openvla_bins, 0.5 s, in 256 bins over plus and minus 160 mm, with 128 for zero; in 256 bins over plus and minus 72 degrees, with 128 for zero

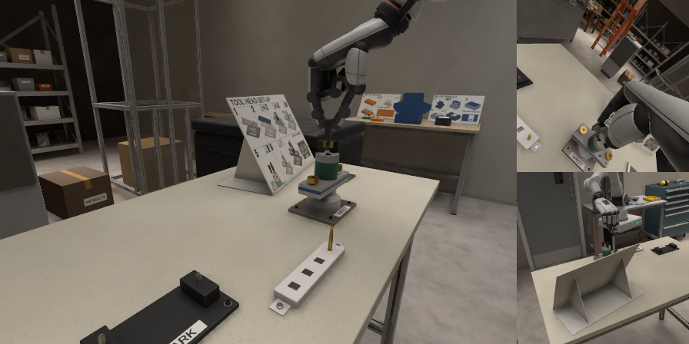R 146 -108 567, -5 94 33, -89 -19 41, 0, tips 21 52 176, 23 80 178, 9 64 90, -14 60 80, -31 59 73. Base. Camera 296, 0 -95 -30

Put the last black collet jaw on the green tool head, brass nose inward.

139 138 164 129 105 120 1 128 128 128 128 128 128 128 128 128 128 128 128 128 128 128 128 128 128
